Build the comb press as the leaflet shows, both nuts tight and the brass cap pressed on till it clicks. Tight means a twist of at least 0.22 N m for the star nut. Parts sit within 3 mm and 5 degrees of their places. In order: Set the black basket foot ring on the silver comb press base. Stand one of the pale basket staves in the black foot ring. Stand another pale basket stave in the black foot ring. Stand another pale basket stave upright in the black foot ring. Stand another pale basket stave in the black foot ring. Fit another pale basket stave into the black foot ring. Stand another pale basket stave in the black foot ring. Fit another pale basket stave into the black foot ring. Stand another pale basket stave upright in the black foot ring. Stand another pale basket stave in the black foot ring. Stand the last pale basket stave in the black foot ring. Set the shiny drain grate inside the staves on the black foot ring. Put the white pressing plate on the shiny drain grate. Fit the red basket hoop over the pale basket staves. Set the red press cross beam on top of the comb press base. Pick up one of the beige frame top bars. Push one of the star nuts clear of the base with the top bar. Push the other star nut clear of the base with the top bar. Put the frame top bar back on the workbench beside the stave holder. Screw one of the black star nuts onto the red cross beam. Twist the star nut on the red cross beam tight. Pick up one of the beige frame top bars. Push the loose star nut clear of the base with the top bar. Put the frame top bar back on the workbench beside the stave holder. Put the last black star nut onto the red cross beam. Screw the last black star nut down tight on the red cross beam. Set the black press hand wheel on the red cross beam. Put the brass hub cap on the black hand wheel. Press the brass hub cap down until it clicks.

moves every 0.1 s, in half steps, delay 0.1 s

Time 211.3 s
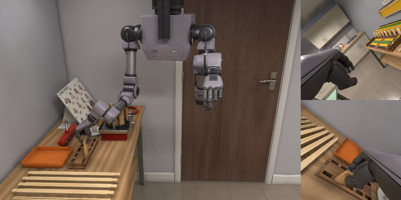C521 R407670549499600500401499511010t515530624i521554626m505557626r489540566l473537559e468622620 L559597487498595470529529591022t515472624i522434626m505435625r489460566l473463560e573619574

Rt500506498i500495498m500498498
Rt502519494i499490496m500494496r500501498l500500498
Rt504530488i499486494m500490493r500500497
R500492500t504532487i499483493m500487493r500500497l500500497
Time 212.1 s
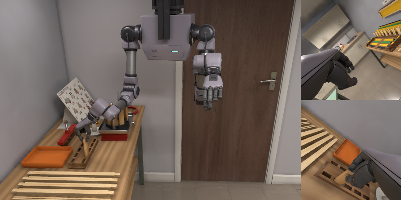C521 R408666549499600501401499511005t514533624i521553626m505554625r489540562l473537556e469622620 L559597487498596470529529591022t515472624i522434626m505435625r489460566l473463560e573619574

R549434502502494487500
R558434503502492484500r500501497l500501498
R554436505502492484500
R541450506502494487500
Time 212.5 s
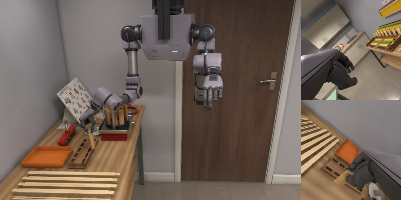C521 R416654550507600502401506508005t514533624i521553626m505554625r489540559l473538554e474622618 L559597486498595470529529591022t515472624i522434626m505435625r489460566l473463560e573619574

R529464505501496488500t505530487r500501499l500501498
R513484502
hold
R500500500
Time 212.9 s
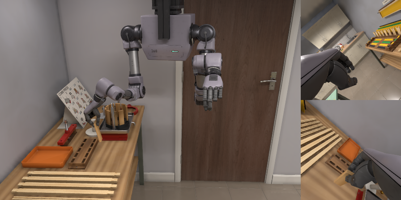C521 R424644551516599503401516504005t515533624i521553626m505554625r488542556l472539551e478621615 L559597486498595470529529591022t515472624i522434626m505435625r489460566l473463560e573619574

hold
hold
B498506496
B493517489
B488530481
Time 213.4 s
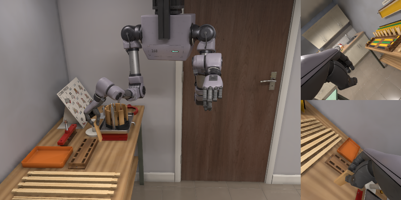C521 R424644551516599503401515504005t515533624i521553626m505554625r488542556l472539551e479621615 L559597486497595470530529591022t515472624i522434626m505435625r489460566l473463560e573619574

B484541474
B483551468
B482558464
B481561462
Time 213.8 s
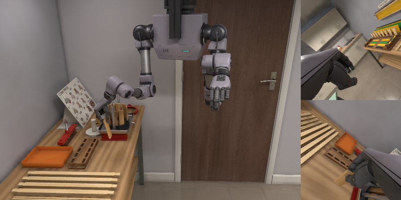C521 R438644561516599501402516512005t515533624i521553626m505554625r488542556l472539551e495621620 L568597485495596471537529588022t515472624i522434626m505435625r489460566l473463560e586619572

B479562461
B478561461
B479557464
B482550469
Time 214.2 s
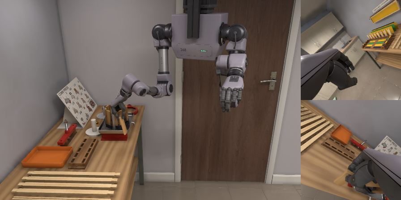C521 R459644571516599499404516523005t515533624i521553626m505554625r488542556l472539551e521621624 L578597481492596472547529584022t515472624i522434626m505435625r489460566l473463560e606619566

B485540474
B489529481
B493518488
B497507493
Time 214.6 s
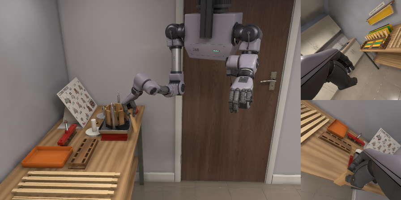C521 R472645577516599498406516530005t515533624i521553626m505554625r488542556l472539551e540621625 L585597479490596472552529580022t515472624i522434626m505435625r489460566l473463560e621619560

B500499487
B502496471
B503495453
B503495440
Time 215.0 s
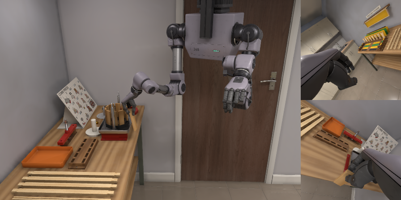C521 R469644584516599497408516536005t515533624i521553626m505554625r488542556l472539551e541621627 L576597480488596473557529577022t515472624i522434626m505435625r489460566l473463560e619619559

B502495437
B502495439
B502496449
B502498467
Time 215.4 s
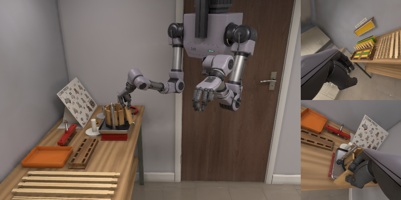C521 R461644608515599495416516551005t515533624i521553626m505554625r488542556l472539551e540621637 L548597486484596475570529566022t515472624i522434626m505435625r489460566l473463560e604619556

B501499485
hold
hold
hold
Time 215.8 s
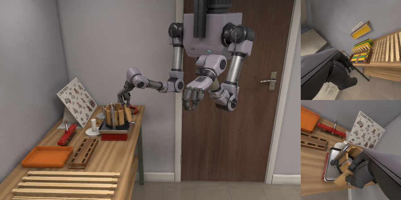C521 R460644613515599494418516555005t515533624i521553626m505554625r488542556l472539551e540621640 L542597488483596476573529562022t515472624i522434626m505435625r489460566l473463560e599619555

hold
hold
R498504513500496503500
R495510529501492506500
R494516551504486511500
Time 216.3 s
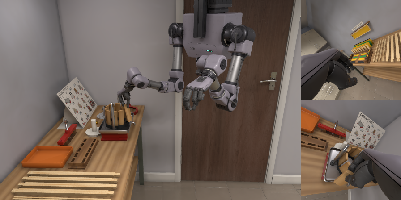C521 R459645615514599495417514553005t515533624i521553626m505554625r488542556l472539551e540622641 L542597487482595476572529563022t515472624i522434626m505435625r489460566l473463560e599619555

R493516565504480515500t506530486i498481491m500488494r500501499l500501500
R489518567505478516500
R487518553504480515500
R490516530502486511500
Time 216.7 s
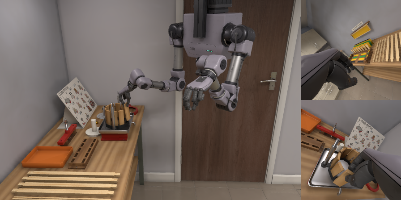C521 R457649628504600499409504542005t516534624i521553626m505554625r488543555l472540551e544624656 L542597488482596476573529563022t515472624i522434626m505435625r489460566l473463560e599619555

R495512514501492506500
hold
hold
R500500500
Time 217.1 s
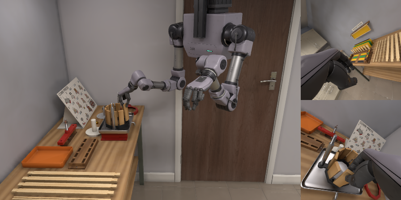C521 R456651630500600500407500537005t516534624i521553626m505554625r488543555l472540551e546624664 L542597488482595476572529563022t515472624i522434626m505435625r489460566l473463560e599619555

hold
R500502500
R500506500499498504500t504529487
R500508500498496506500
R500510500498496509500
R498510499498496509500
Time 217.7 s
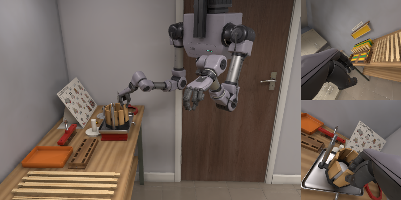C521 R456652630498600499406498535005t516534624i521553626m505554625r488543555l472540551e547624665 L542597488482596476572529563022t515472624i522434626m505435625r489460566l473463560e599619555

R498512499498498506500
R500512500
R500512500
R500512500
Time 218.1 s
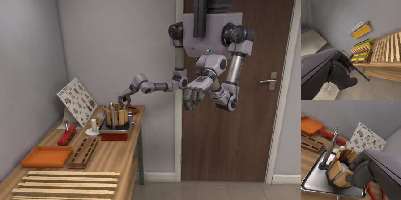C521 R456654630494600498406495534005t516534624i521553626m505554625r488543555l472540551e550624666 L542597488482596476572529563022t515472624i522434626m505435625r489460566l473463560e599619555

R500512500
R500512500
R500512500
R500512500
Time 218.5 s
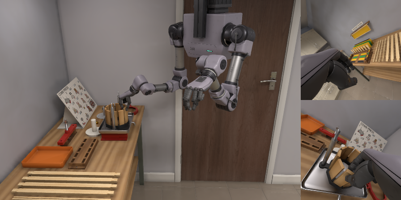C521 R456657630494600498406495534005t516534624i521553626m505554625r488543555l472540551e550624666 L542597488482595476572529563022t515472624i522434626m505435625r489460566l473463560e599619555

R500512500
R500510500
R500510500
R500500500
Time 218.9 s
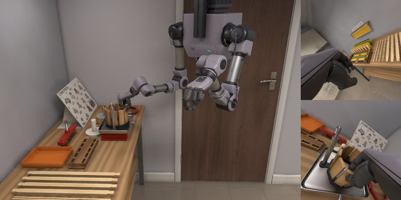C521 R455659630494600498406495534005t516534624i521553626m505554625r488543555l472540551e550624666 L542597488482595476572529563022t515472624i522434626m505435625r489460566l473463560e599619555

Rt503529487i498480490
hold
hold
hold
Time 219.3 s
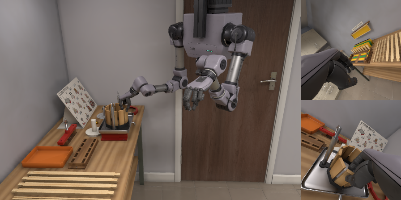C521 R456659630494600498406495534005t515534624i521553626m505554625r488543555l472540551e550624666 L542597488482595476572529563022t515472624i522434626m505435625r489460566l473463560e599619555

hold
Rt503525491i499482492m500490495
R500498500t501512496i499491497m500495498
Rt500500499i500501500m500500499
Rt500500499m500501500
Rt501500500
R500498500t501500500i500501500m500501500
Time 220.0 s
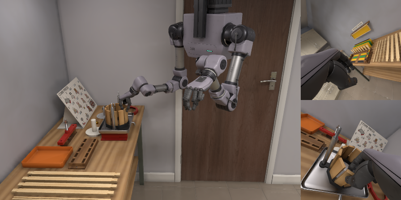C521 R456659630494600498406495534009t515531624i521555626m505555625r488543555l472540551e550624666 L542597488482595476572529563022t515472624i522434626m505435625r489460566l473463560e599619555

R500490500t500499500i500502500m500502500
R499480502t500496500i501508500m500506500r500499502l500499501
R492464507500498500500t499493500i501511499m500510500r500499505l500499504
R481454516501496498500t500491501i501513500m500512500r500499506l500499504
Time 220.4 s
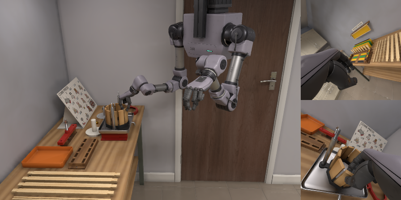C521 R456657630494600498406495534011t516530624i521557626m505557625r488543555l472540551e550624666 L542597488482595476572529563022t515472624i522434626m505435625r489460566l473463560e599619555

R461452531503490500500t500490501i501511500m500512500r500499505l500499505
R443458545504486498500i501508500m500509500r500499505l500499504
R427474557507482498500r500499504l500499504
R417486563508482496500t500500499r500499503
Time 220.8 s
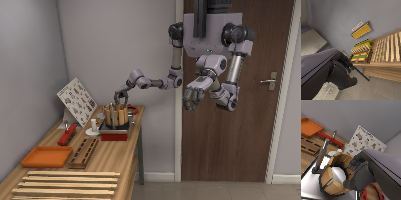C521 R448648636495600499404495528039t515519625i523572626m505572625r489541563l473538557e539622676 L542597488482596476573529562022t515472624i522434626m505435625r489460566l473463560e599619555

R419502567508482496500
R424510571508480496500t500501500
R429520574505480494500
R431528578503480492500
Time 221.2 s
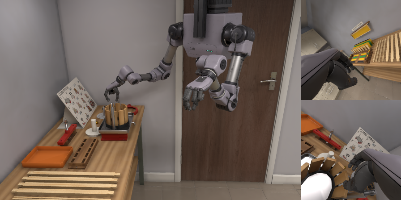C521 R432647650498600505401497514041t515519624i523574626m505574625r489540566l473538559e520612697 L542597488482596476572529562022t515472624i522434626m505435625r489460566l473463560e599619555

R437538580499480492500
R445546579495480494500
R450548583495480496500
R453552585496480499500
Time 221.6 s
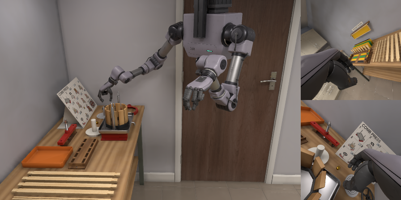C521 R420653665503600505400503501040t515519625i523574626m505574625r489540566l473538559e509597712 L542597488482596476572529563022t515472624i522434626m505435625r489460566l473463560e599619555

R460554583496482499500
R465558583496484502500
R470556583496486505500
R477552580496488505500
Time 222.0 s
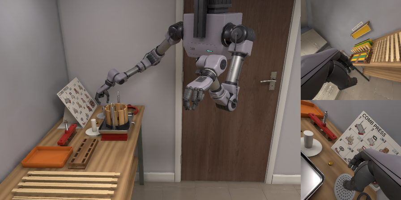C521 R410665685504600502401504485040t515519625i523574626m505574625r489540566l473538559e506592715 L542597488482595476572529563022t515472624i522434626m505435625r489460566l473463560e599619555

R484536561496494505500
R490522540496498505500
R496512519
hold
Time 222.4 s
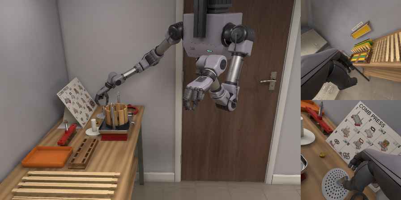C521 R406673697501600499402501480040t515519625i523574626m505574625r489540566l473538559e503592713 L542597488482595476572529563022t515472624i522434626m505435625r489460566l473463560e599619555

hold
hold
R500510500t500504500i500496500m500496500
R500522500t500506500i499494500m500495500
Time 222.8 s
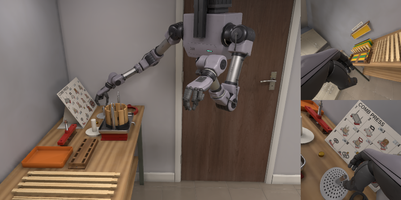C521 R405674699500600499402500480040t515519625i523574626m505574625r489540566l473538559e503592712 L542597488482595476572529563022t515472624i522434626m505435625r489460566l473463560e599619555

R501536498500498500500m500495500
R501544498t500505500i499494500m500495500
R501540498t500505500i499494500m500495500
R501528498t500505500i499494500m500495500
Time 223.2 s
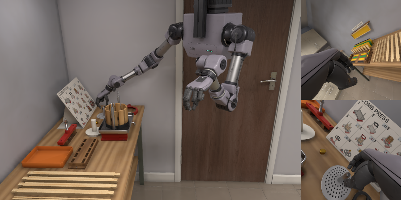C521 R405681699500600499402500479028t515525625i522568626m505568625r489540566l473538559e502596707 L542597488482595476572529563022t515472624i522434626m505435625r489460566l473463560e599619555

R500516500t500505500i499494500m500495500
Rt500505500i499494500m500495500
R500500500t500505500i499494500m500495500
Rt500500499i499493500m500495500
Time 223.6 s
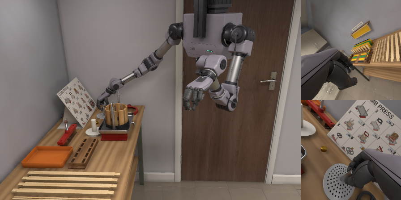C521 R406685698500600499402500479016t515530625i522560626m505562625r489540566l473538559e501598703 L542597488482595476572529563022t515472624i522434626m505435625r489460566l473463560e599619555

Ri500498500m500495500
Ri500499499m500495500
Rm500494500
Ri500497499m500497500
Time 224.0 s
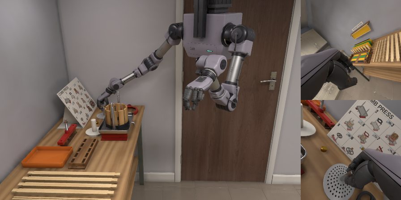C521 R406684698500600499402500479012t515530624i521557626m505556626r489540566l473538559e501598703 L542597488482595476572529563022t515472624i522434626m505435625r489460566l473463560e599619555

Rt501512497i499491497m500495497r500500499l500500499
Rt502522493i499487495m500492494r500500497l500500497
Rt502523493
Ri499487496m500493496r500500497
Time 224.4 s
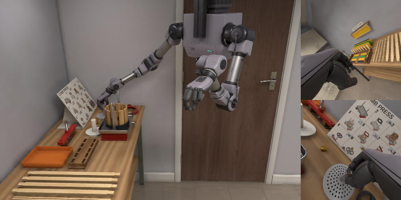C521 R406685698500600499402500479008t515531624i521555625m505552624r489540564l473538558e501598703 L542597488482595476572529563022t515472624i522434626m505435625r489460566l473463560e599619555

Rr500500497l500500498
R498498499i499487495l500500498
R500490500r500500497l500500498
R500476500l500501498
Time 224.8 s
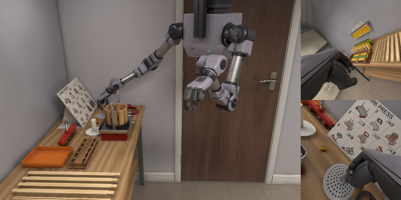C521 R406684698500600499402500479007t515532624i521555626m505553624r489540561l473538556e501598703 L542597488482595476572529563022t515472624i522434626m505435625r489460566l473463560e599619555

R501452496501502498500t502522492i499485494m500492496r500501497l500501498
R501432486500502497500t503525490i499484493m500491495l500501498
R509418469499504494500t503528488i499482492m500489494l500501498
R512410454500504490500t504529488r500501499
